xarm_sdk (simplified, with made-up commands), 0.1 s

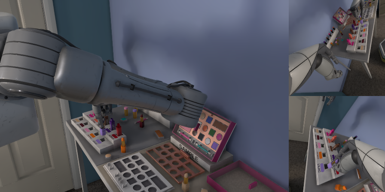R 440 96 104, 0 -1 -100, 76 65 -1, 1, tips 17 38 134, 18 63 136, 7 48 68, -11 47 60. L 524 502 161, 0 0 -100, -56 83 0, 14, tips 15 -29 135, 17 -73 135, 7 -47 80, -11 -43 71. Camera -79 -683 614, 64 66 -39, 71 -71 -3
right.set_servo_cartesian([439.9, 96.2, 104.4, -179.5, 0.5, 130.4])
right.set_gripper_position(8)
right.move_thumb(16.5, 38.4, 134.2)
right.move_index(18.4, 62.8, 135.8)
right.move_middle(7.0, 48.4, 67.6)
right.move_ring(-11.1, 47.1, 60.2)
left.set_servo_cartesian([524.4, 501.7, 161.3, 179.8, -0.1, -146.2])
left.set_gripper_position(118)
left.move_thumb(15.0, -29.0, 134.7)
left.move_index(16.5, -72.6, 135.4)
left.move_middle(6.7, -46.6, 79.9)
left.move_ring(-11.0, -43.4, 70.9)

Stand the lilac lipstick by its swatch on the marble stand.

right.set_servo_cartesian([440.5, 103.7, 89.6, -179.8, 0.0, 131.6])
right.set_gripper_position(2)
right.move_thumb(18.4, 55.7, 128.4)
right.move_index(20.0, 46.2, 129.2)
right.move_middle(6.9, 48.4, 67.5)
right.move_ring(-11.0, 47.2, 60.2)
left.set_servo_cartesian([524.2, 501.2, 161.1, 179.8, -0.1, -146.2])
left.move_thumb(14.7, -29.1, 134.7)
left.move_index(15.6, -73.0, 134.8)
left.move_middle(7.1, -46.7, 80.1)
left.move_ring(-11.0, -43.4, 71.0)
